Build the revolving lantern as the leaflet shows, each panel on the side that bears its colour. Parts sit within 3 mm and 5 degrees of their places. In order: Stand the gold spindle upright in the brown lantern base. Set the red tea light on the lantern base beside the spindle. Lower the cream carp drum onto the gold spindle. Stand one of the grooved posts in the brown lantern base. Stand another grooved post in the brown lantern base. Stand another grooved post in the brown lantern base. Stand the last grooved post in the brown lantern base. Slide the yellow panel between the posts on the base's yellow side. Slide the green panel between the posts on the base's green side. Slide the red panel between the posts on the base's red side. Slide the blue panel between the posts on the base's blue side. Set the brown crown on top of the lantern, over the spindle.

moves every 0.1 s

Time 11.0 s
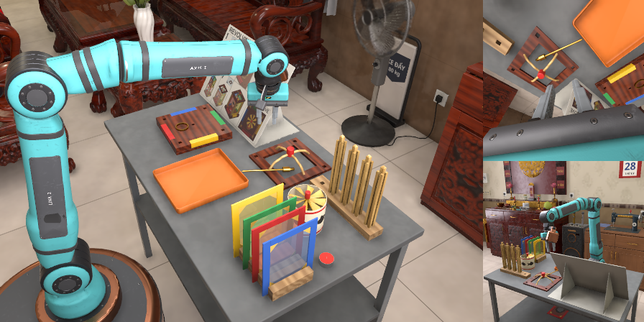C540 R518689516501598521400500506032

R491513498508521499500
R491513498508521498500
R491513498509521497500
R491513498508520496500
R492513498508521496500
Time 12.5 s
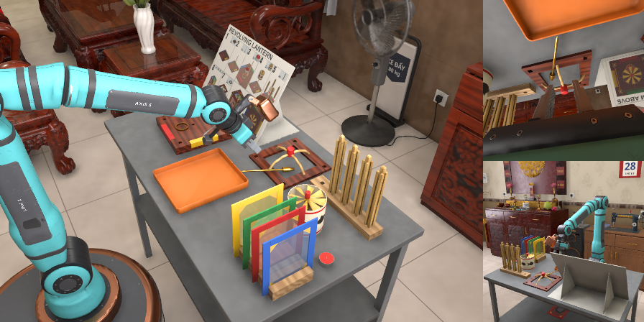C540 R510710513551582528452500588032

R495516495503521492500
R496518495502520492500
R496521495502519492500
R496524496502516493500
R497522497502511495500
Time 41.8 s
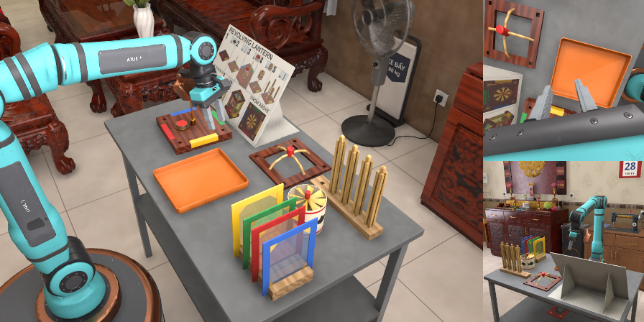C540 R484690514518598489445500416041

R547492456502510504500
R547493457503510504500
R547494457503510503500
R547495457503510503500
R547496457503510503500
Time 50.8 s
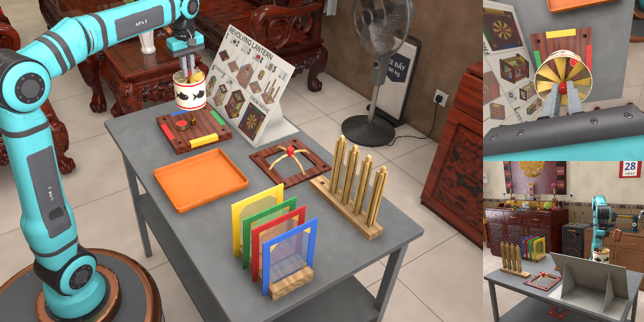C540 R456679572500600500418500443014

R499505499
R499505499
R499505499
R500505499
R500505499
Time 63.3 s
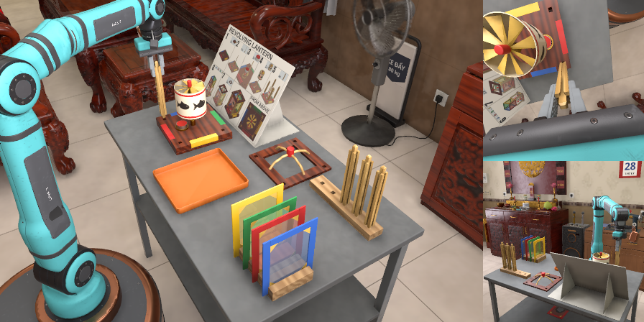C540 R429683581500600500411500454020

hold
hold
hold
R500499499
R500500499
R500501499
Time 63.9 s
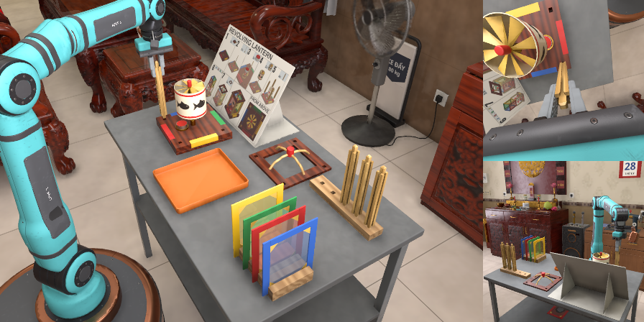C540 R429684581500600499411500454020

R500502499
R499503499
R499504499
R500505499
R500505499
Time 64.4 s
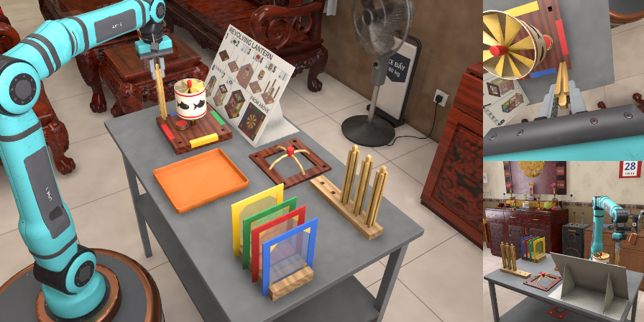C540 R429686581500600499411500454020

R500505499
R500505499
R500505499
R500505499
R499504499
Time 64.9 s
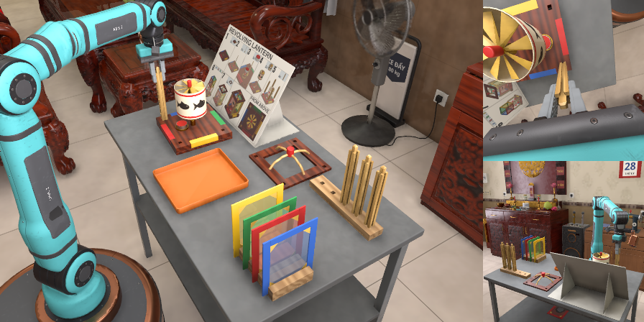C540 R429689581500600499411500454020

R499502499
hold
hold
R500499499
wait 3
R499499499500500500514
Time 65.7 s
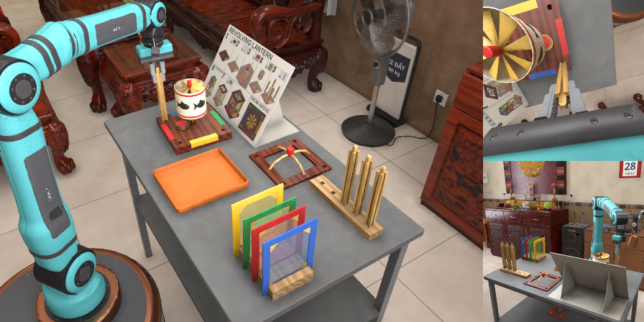C540 R429689581500600500411500454020

hold
hold
hold
R500498499
R500494499
R500488499
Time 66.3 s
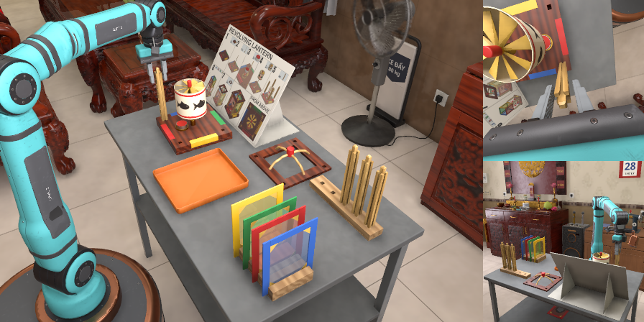C540 R429689581500600499411500454034

R500477499
R500467498
R503461496
R507459492
R518460484
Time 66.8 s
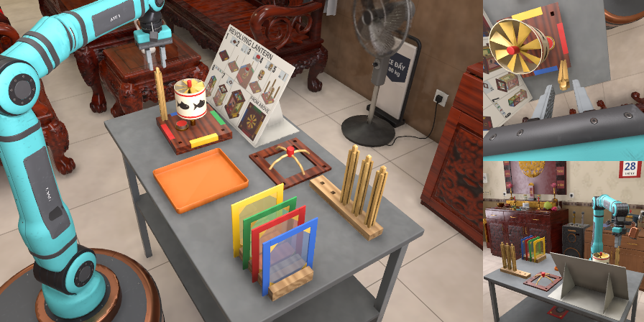C540 R429677580500600500411500454034

R529461475
R539467467500499500500
R545475463
R549484462
R552491461
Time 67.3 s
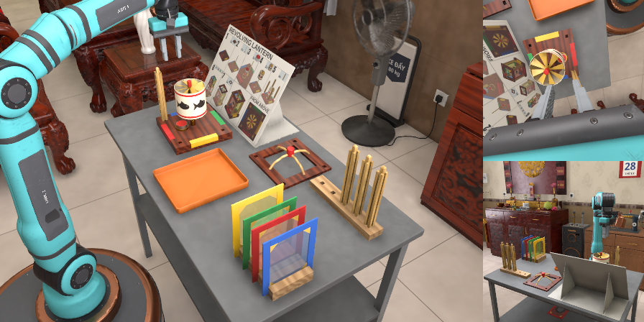C540 R445662568500600500412500453034

R552495461
R552496461500499499500
R552497461
R552498461500499499509
R552499461
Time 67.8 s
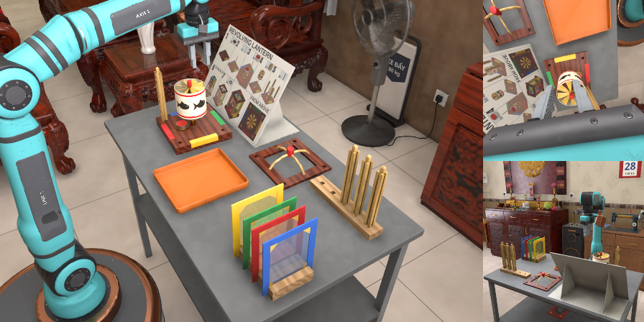C540 R469659551500600501412500453034

R552499461499499500500
R552498461
R552498461
R552498461499499499500
R552497460
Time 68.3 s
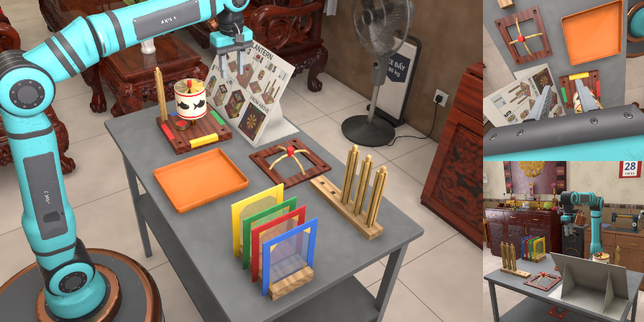C540 R493659533499600500412499452043

R552498461
R551497461
R551498461500499499500
R551497461
R551499461
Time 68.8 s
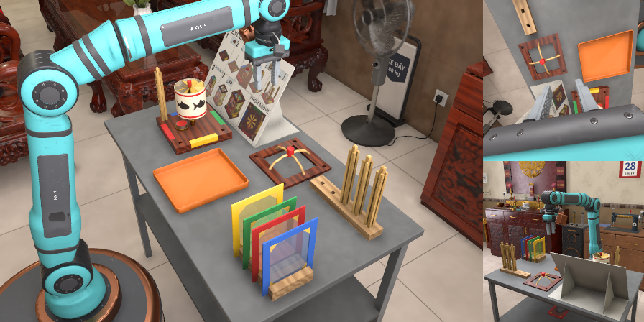C540 R517658516500600501413500450043

R551499461499499499500
R551500461
R551500461499499500500
R550502461
R550504461
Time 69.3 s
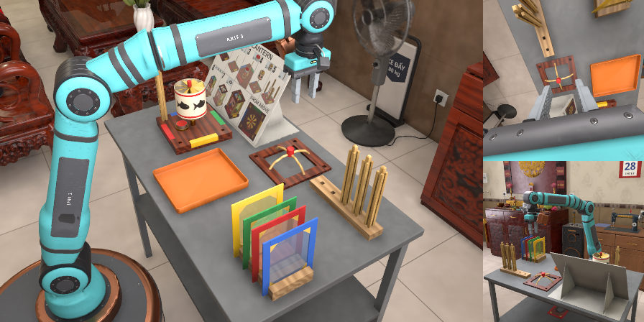C540 R544658496499600500414500449043

R550506461499499499500
R549509462
R548514463
R545520465
R536525472
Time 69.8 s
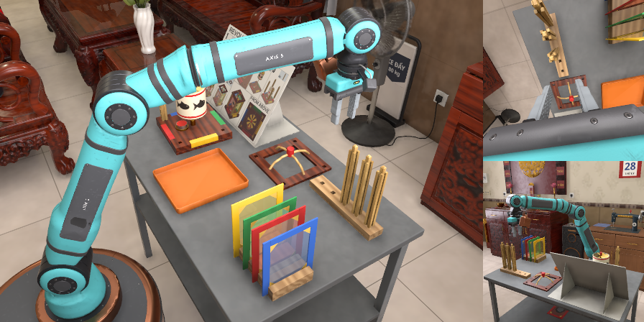C540 R567664479500600500414500448043

R525528480
R512524489
R505517494
R500509498
hold
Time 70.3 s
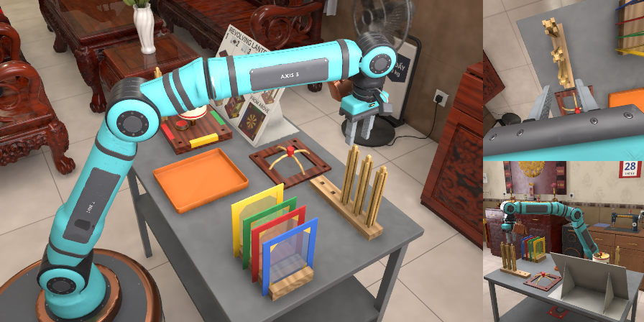C540 R574674473500600500414500448043

hold
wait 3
R498498500
R497498501
hold
hold
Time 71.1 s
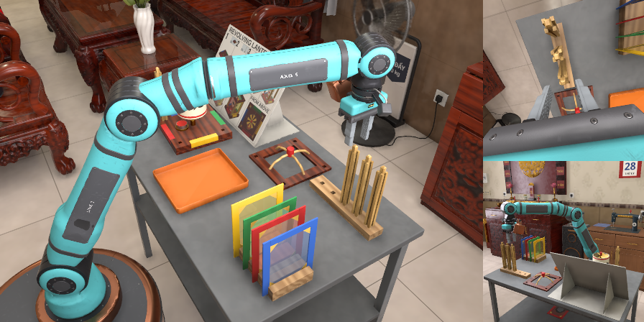C540 R574674474500600500414500448043

hold
R499503499
R498510499
R498521500
R498530500
R499531500
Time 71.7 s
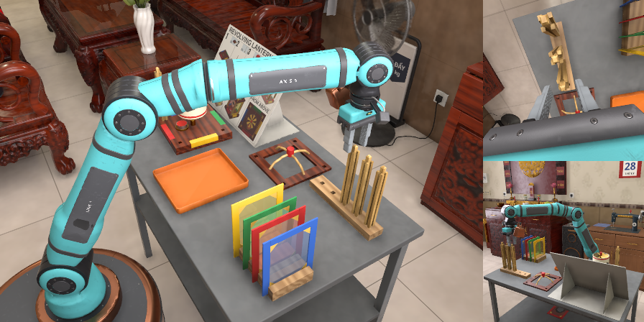C540 R574681474500600500414500448043

R499526500
R499518500
R498512500
hold
R498501500500500500466
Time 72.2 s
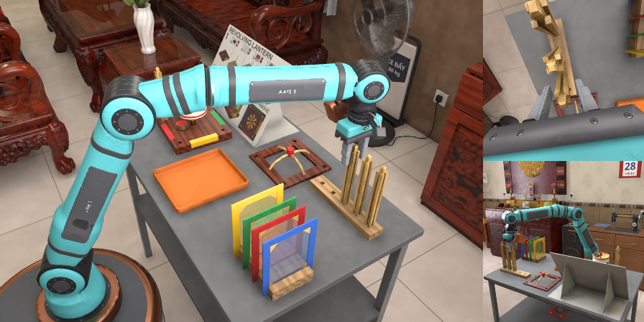C540 R574690474500600500414500448043

hold
hold
hold
hold
hold
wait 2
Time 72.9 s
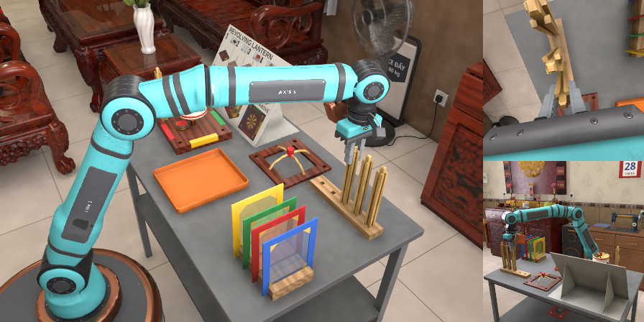C540 R574691474500600500414500448020

R499497500
R499492500
R499485500
R498479500
R498475501
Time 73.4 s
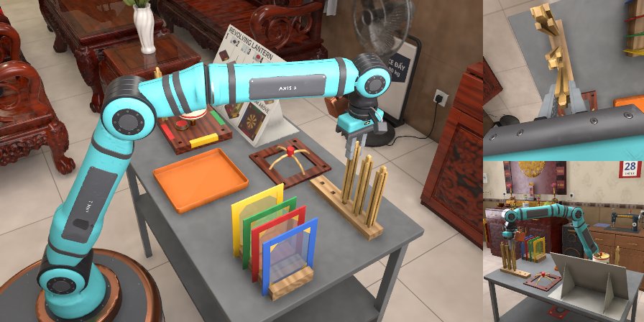C540 R574686474500600500414500448020

R494470505
R489465511
R478461522
R469462533
R461470543
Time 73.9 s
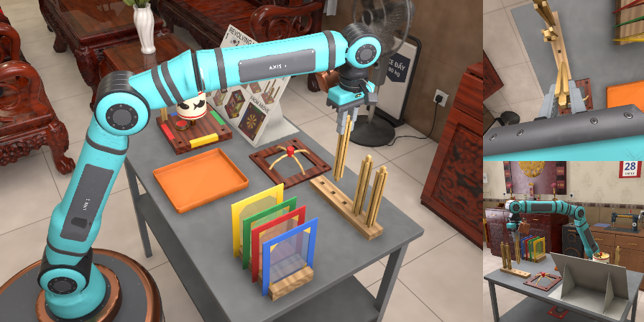C540 R566670483500600499414500448020

R457480547
R455489549501501500500
R454494550
R454497551
R454499551
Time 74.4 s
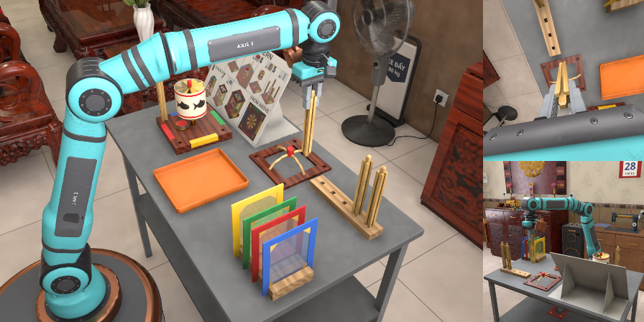C540 R547667503500600500414500449020

R454500551500501500500
R454500551
R454500551
R454499551501501501500
R454499551
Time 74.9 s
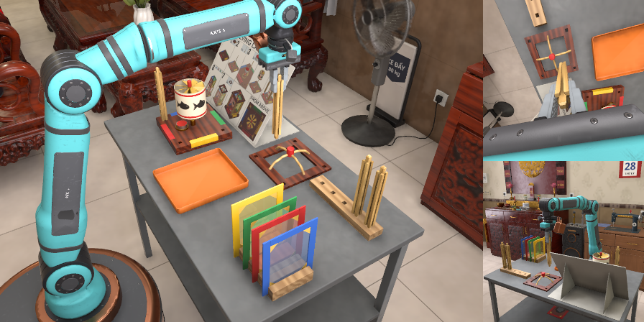C540 R525667529500600499413500451020

R454498552501501500500
R454497552501501500500
R454497552
R455497552
R455498552501501500500
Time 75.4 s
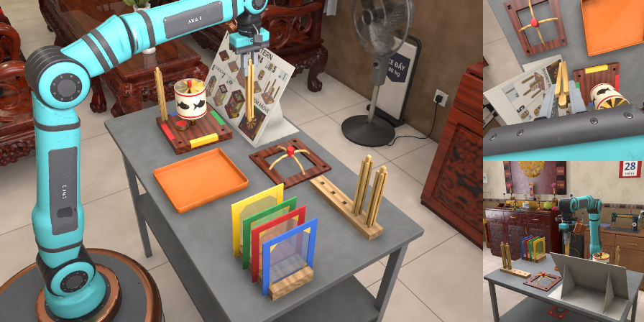C540 R504667553500600499412500452020

R455498552
R455499552500501500500
R455501552
R456503552500501501500
R456505552501501501500
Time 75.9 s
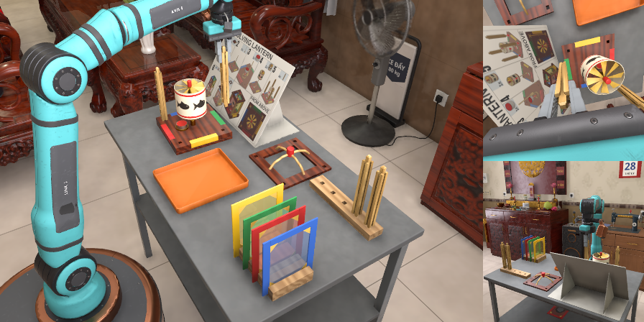C540 R483668577500600499412500453020

R456508551
R457514549
R461521546
R470527536
R479529524
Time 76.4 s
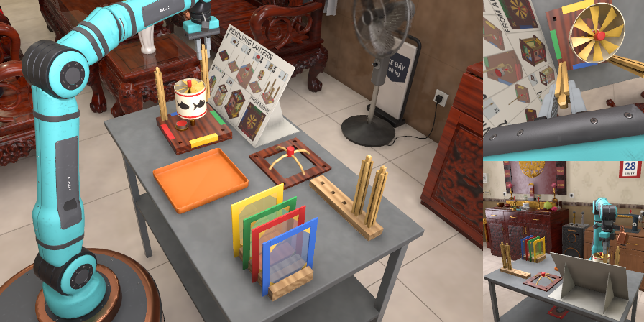C540 R466677597500600499411500454020

R489524512501501500500
R495517505
R499509500
hold
hold
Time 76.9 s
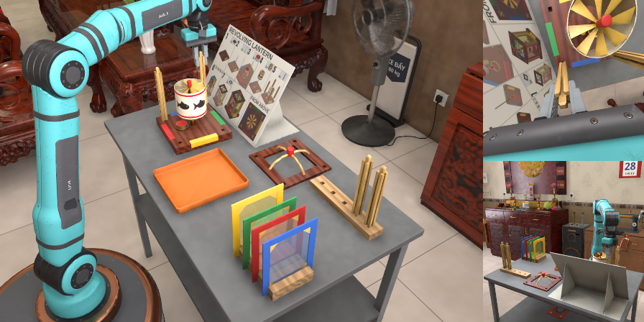C540 R464683599500600500411500454020

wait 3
R501499499
hold
R501499498
hold
hold
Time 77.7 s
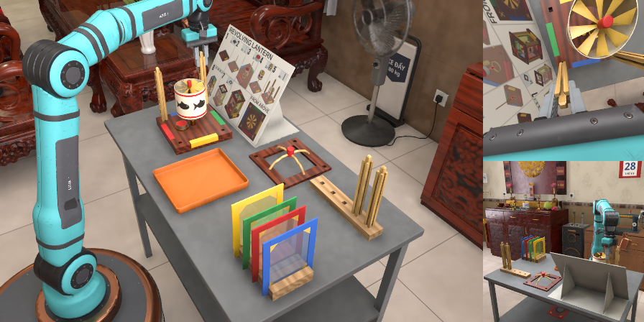C540 R464683599500600500411500454020

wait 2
R499499499
R499500499
R499502499
R499504499
R500505499
R500505499
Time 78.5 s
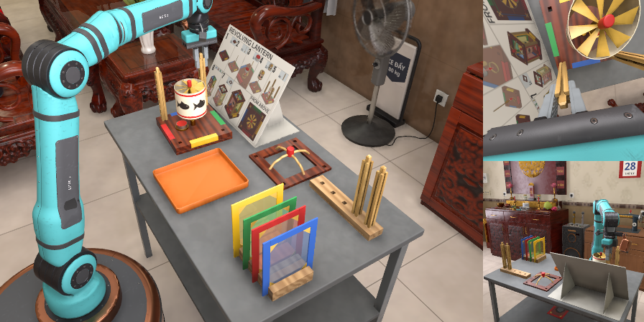C540 R464685599500600500411500454020

R500504499
R500504499
R499504499
R500505499
R499505499
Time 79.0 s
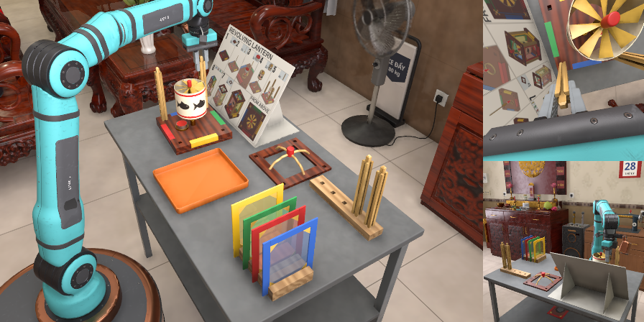C540 R464688599500600500411500454020

R500504499
R499502499
R500500499
hold
hold
